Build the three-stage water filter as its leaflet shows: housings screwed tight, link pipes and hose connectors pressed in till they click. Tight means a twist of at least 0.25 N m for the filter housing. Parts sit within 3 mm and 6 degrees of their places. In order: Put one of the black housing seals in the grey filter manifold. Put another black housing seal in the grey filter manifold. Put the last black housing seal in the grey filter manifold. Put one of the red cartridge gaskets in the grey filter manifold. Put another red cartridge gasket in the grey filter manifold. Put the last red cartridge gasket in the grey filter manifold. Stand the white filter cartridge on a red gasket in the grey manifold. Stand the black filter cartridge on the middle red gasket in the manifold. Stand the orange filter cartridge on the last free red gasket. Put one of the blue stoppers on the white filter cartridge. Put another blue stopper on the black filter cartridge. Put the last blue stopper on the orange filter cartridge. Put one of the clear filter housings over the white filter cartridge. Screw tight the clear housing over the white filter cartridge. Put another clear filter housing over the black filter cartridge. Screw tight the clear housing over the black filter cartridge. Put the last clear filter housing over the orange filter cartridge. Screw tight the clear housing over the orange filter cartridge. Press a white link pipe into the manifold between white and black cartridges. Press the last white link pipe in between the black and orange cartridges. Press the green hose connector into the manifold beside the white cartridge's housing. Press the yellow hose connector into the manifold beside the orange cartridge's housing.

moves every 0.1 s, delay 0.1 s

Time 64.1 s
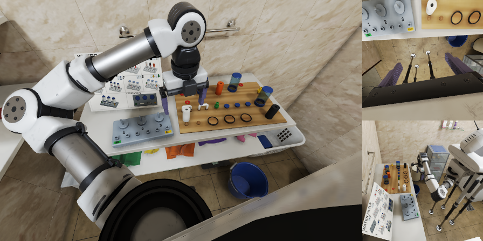C552 R503584330501600500594499535110e423558300 E480552

hold
B501499496
B503495487
B507490474
B510484461
B513480449
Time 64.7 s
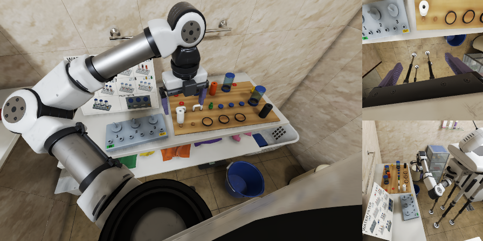C551 R503584330501600500594499535110e421559298 E480552

B515476439
B517473432
B518471428
B518470425
B518470425
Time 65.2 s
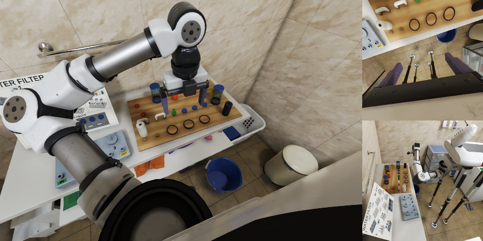C552 R503584330501600500594499535110e419558296 E480552

B517471427
B516473433
B515477440
B513481450
B510485461
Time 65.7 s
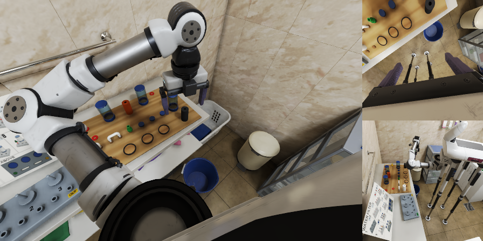C552 R503584330501600500594499535110e420558297 E480552

B507489473
B503495486
hold
hold
hold
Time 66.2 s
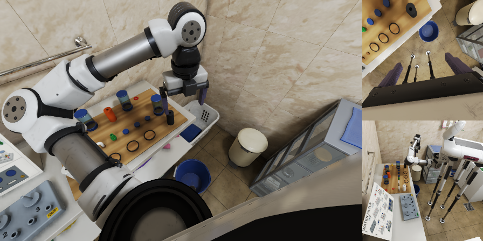C552 R503584330501600500594499535110e423558300 E480552

hold
hold
hold
hold
E512496
E538488
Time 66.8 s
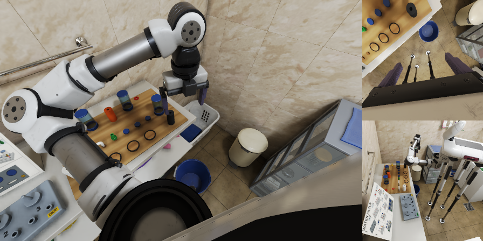C552 R503584330501600500594499535110e423558300 E480551

E572478
E602468
E618463
E616464
E595471
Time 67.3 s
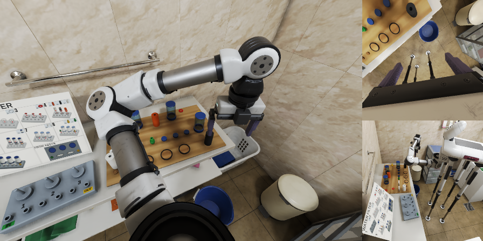C544 R544587317501600500600499492110e459561324 E505544

E560482
hold
hold
hold
hold
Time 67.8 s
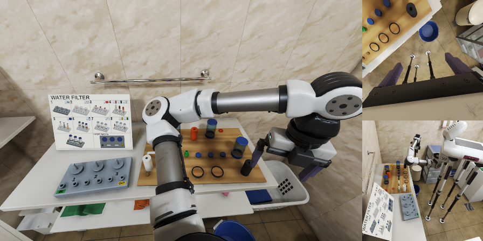C539 R566589302501600500594499466110e486563331 E520539

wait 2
R493505503500495500500e487494495
R486511507500488500500e471487489
R478516510500482500500e458480481
R473520513500478500462e455486479
R468523515500474500500e455498479
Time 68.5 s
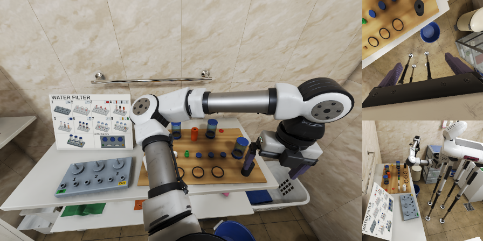C539 R561593304501600500598499480110e476558327 E520539

R465525517500471500500
R462527519500468500500
R460528520500467500500
R459528520500466500500
R459528520500466501500
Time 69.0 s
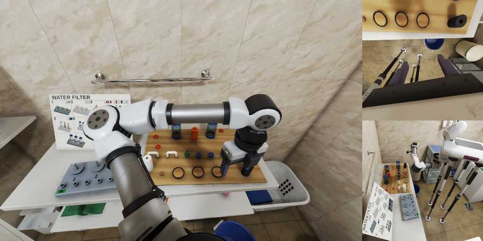C539 R543606314501600500594499534072e452561314 E520539

R459528520500466501500
R459528520501466500500
R460528520501466500500
R460528520500466500500
R461528520500467501500
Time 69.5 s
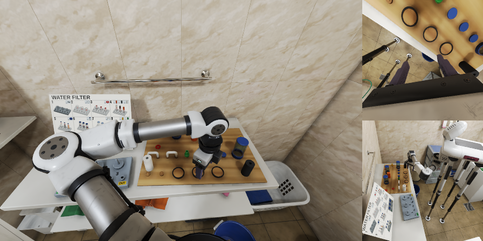C539 R523620324501600500561499579072e434568297 E520539

R462527519500468501500
R466525517500471500500
R469522515500474500500
R474519513501479500500
R480516510501483501500
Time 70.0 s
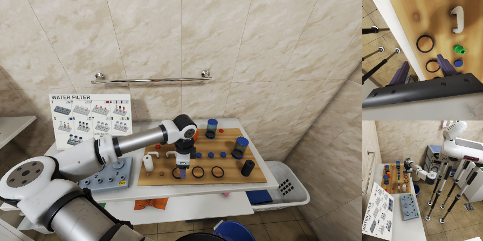C539 R502635334500600500504500600072e425573285 E520539

R487510506500489500500
R493505503500494500500
R498502501
hold
hold
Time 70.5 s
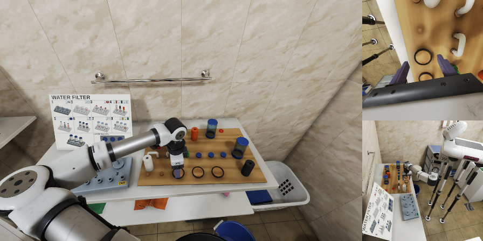C539 R495640338500600500485500599072e423576281 E520539

hold
R504506501
R507513501
R506518501
R503518501
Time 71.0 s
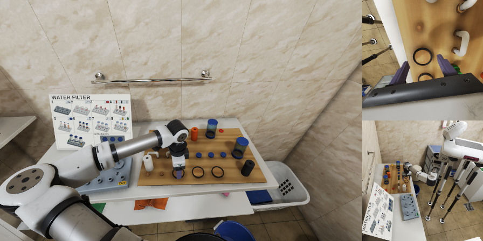C539 R497644338500600500485500599072e424577283 E520539

R500515500
R499511500
R500507500
R500504500
hold
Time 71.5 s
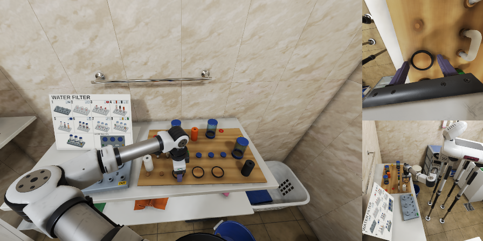C539 R497650338500600500485500599072e424580284 E520539

hold
R500500500500500500479
hold
hold
hold
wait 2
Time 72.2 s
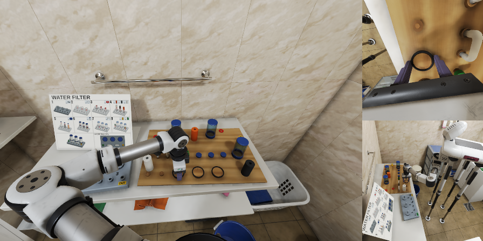C539 R497651338500600500485500599057e424580284 E520539

hold
R500500500500500500493
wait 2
R499489500
R496476500
R488467500
R478464500
R466463500
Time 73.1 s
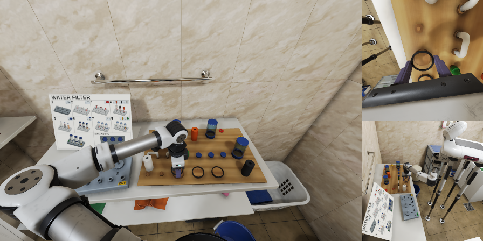C539 R495642338500600500485500599056e423576282 E520539

R457463500
R450467500e490489463
R444473500e491495463
R438481500
R434488501
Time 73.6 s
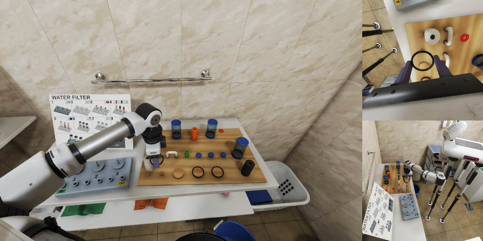C539 R472624338500600501485500599056e418569264 E520539

R432494501
R431498501
R431502500
R431506500
R431509501
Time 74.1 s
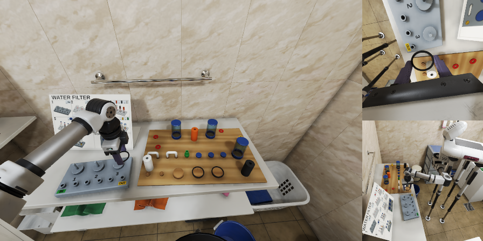C539 R436621338501600500485500599056e416570249 E520539

R432510501
R435511501500500500500
R438512501
R444512502
R450511502
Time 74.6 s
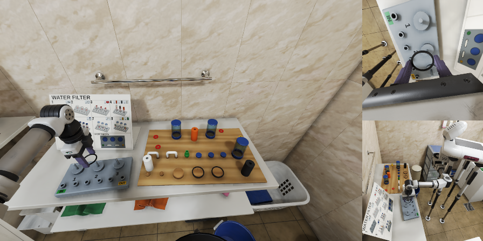C539 R401626338501600500485500599056e416574249 E520539

R459510501
R468509501
R479506502
R489503502
hold
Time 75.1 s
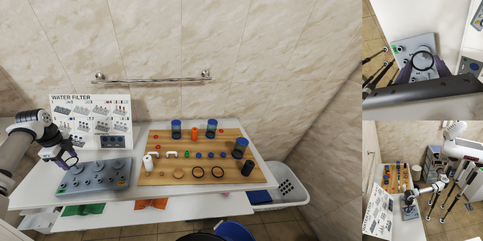C539 R381630339501600500485500599056e416576255 E520539

R500501500
hold
hold
R503506502
R506513503500500501500
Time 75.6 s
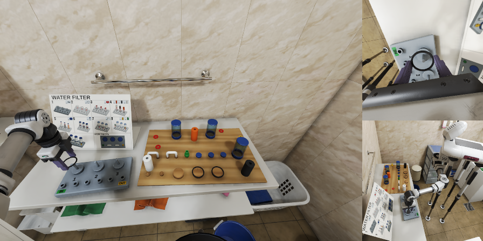C539 R380631339500600500485500599056e416577255 E520539

R505520502
R502522501
R500523500
R500522500
R500518500
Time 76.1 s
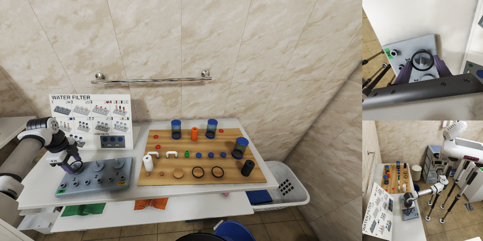C539 R381641340499600500485500599056e416581255 E520539

R500514500
R500509500
R500509501
hold
hold
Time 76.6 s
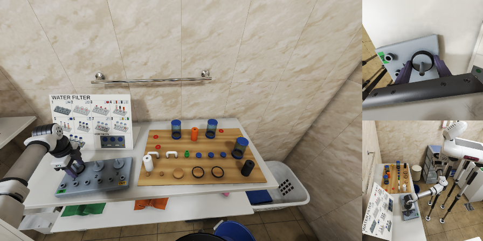C539 R381646339499600500485500599056e416584255 E520539

R500502501500500500516
hold
hold
hold
hold
hold
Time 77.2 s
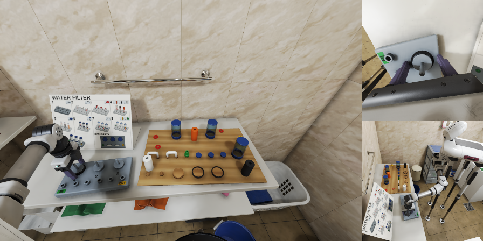C539 R381647340499600500485499599071e416584255 E520539

R500496500
R500486500
R500475500
R500468500
R502467500
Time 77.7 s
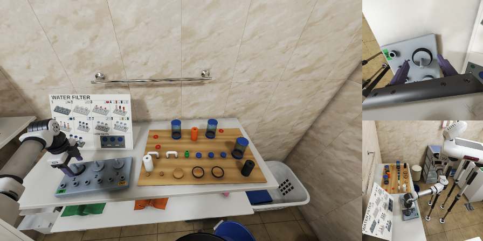C539 R381640339499600500485500599072e416581255 E520539

R505469500
R514474500
R526479500e500492491
R538484499e499496490
R548487500e500494488
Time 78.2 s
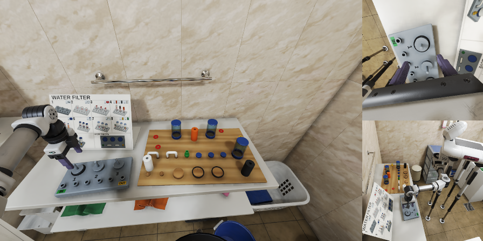C539 R389626339499600500485499599072e416574253 E520539

R555491500e500494491
R562494500
R566497500
R568500499
R570502500
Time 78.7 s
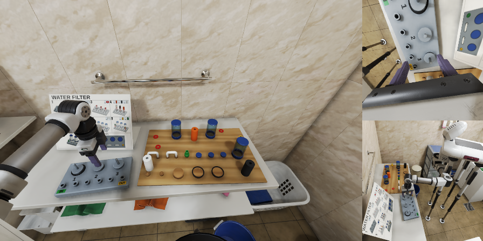C539 R421622339499600500485499599072e416571248 E520539

R570504500
R570506500
R570507501
R570510501
R570512500
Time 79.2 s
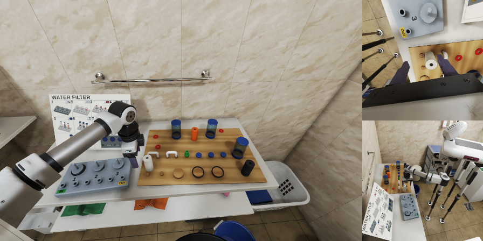C539 R457625339499600500485500599072e417570256 E520539

R568514500e508506540
R567517500
R564520500
R561521500500500500500
R556521500
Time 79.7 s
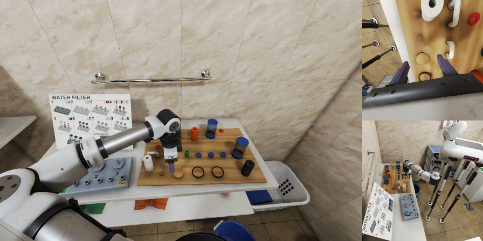C539 R492634339500600500485500599072e422572278 E520539

R550520500
R542518500
R534516500
R524512500
R514507501
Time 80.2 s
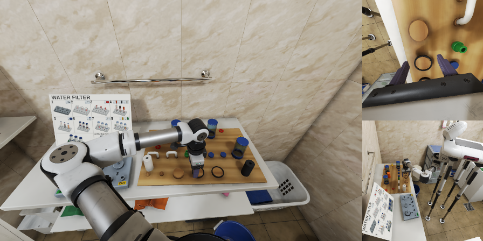C539 R515643339500600500485500599072e433576298 E520539

R506503500
R502501500
hold
hold
hold
R504506499
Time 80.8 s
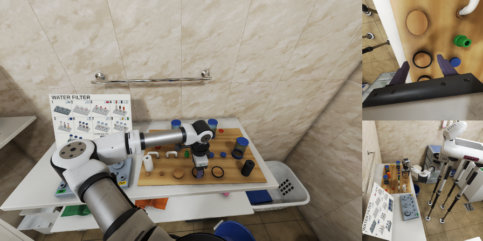C539 R518645339500600500485500599072e436577302 E520539

R508512499
R507514499
R502511500
R500507500
R500504500
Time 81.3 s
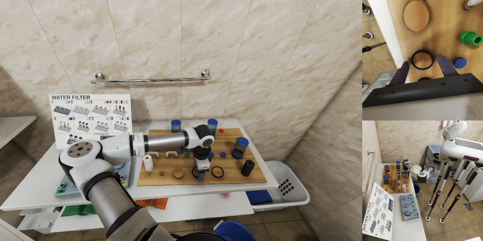C539 R520650339500600500485500599072e437579304 E520539

Re500505500
hold
hold
R500500500500500500479
hold
hold
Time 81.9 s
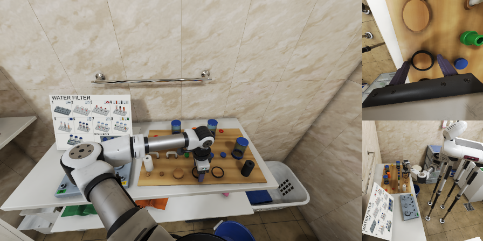C539 R520651338500600500485500599072e437581304 E520539

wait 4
R500500500500500500492
hold
hold
R499493500
R497486500
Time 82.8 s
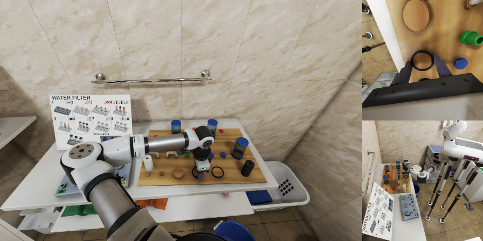C539 R520651338500600500485500599056e437581304 E520539

R488480500
R478477501
R467475501
R458475501
R449475502
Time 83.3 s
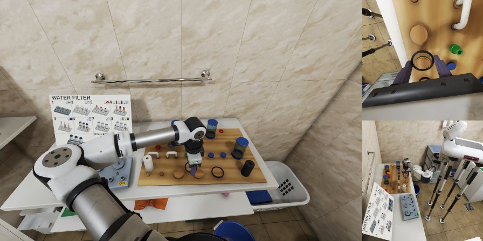C539 R509639339500600500485500599056e432575296 E520539

R444476502
R439478502e480494453
R435482502e483498454
R433487502e486500456
R432491502e489502460
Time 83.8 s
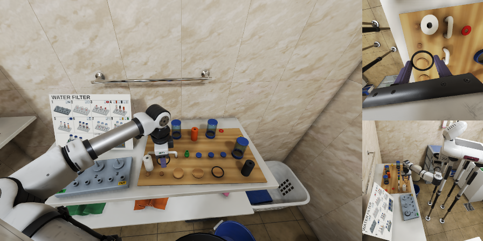C539 R478627340500600500485500599056e420571272 E520539

R431496502e492502464
R431499503e495503472
R431502503
R432504503
R435506502
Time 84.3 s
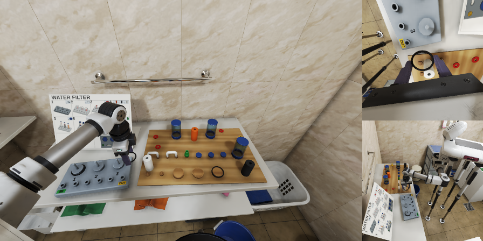C539 R441626341500600500485500599056e416572255 E520539

R439507502
R445508502
R451509502
R460509502
R469507502500500500500
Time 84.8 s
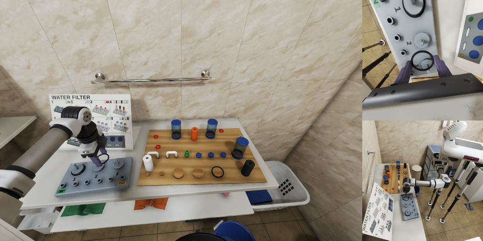C539 R411630342500600500485500599056e416575251 E520539

R480505502
R489503501
R496502501
hold
hold
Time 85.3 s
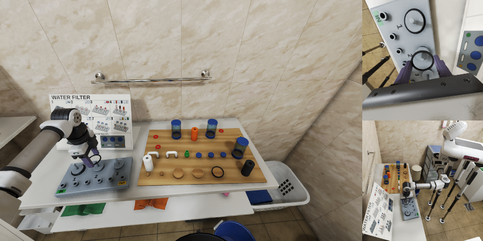C539 R404632343500600500485500599056e416576252 E520539

hold
R501506500
R500513500
R500518500
R500520500501500500500
R501521500
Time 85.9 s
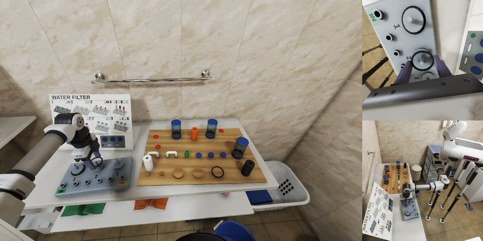C539 R404638343500600500485500599056e416579252 E520539

R500520499
R500516500
R500512500
R500508500
R500504500
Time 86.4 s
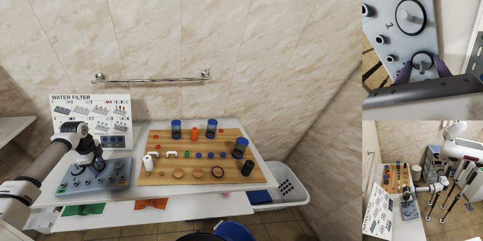C539 R404646343500600501485499599056e416583252 E520539

hold
hold
R500501500500500500516
hold
hold
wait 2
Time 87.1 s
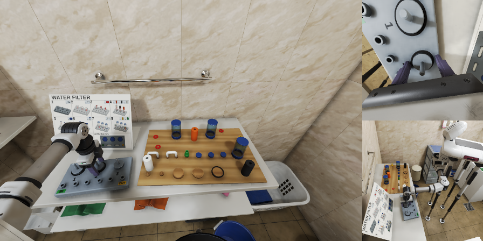C539 R404647343500600501485499599071e416584252 E520539

hold
R500496500
R500486500
R500475500
R499468500
R502467500
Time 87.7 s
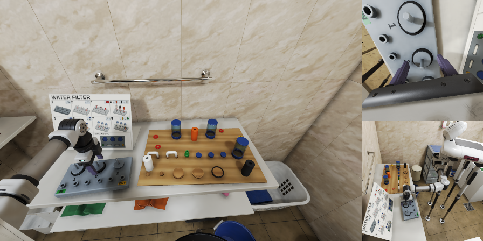C539 R404641343500600501485499599072e416581252 E520539

R506470500
R515475500
R526481499499500500500e501492499
R537486499e500496499
R547490499e500497499
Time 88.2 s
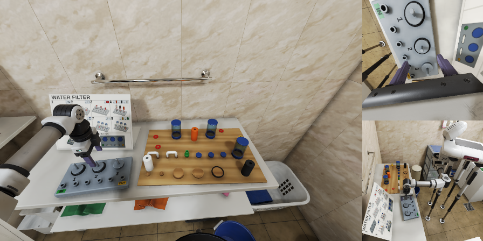C539 R410626342500600501485499599072e416573251 E520539

R555494499e501493503
R561499498e501496505
R565500498e501498510
R568502498
R569504499
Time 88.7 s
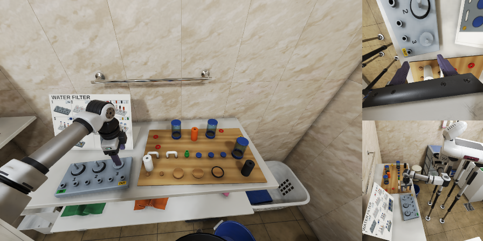C539 R439624342499600500485500599072e416571253 E520539

R569506499500500500500
R569509499
R569510498
R569512498
R568513499
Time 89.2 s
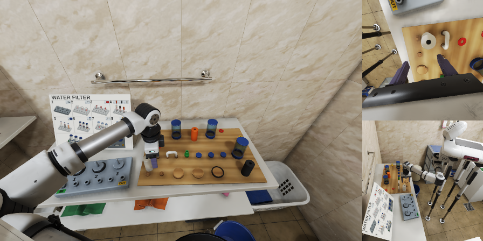C539 R476628341499600500485500599072e420570269 E520539

R568515499
R568516499
R566516499e530509552
R564516498
R559516499
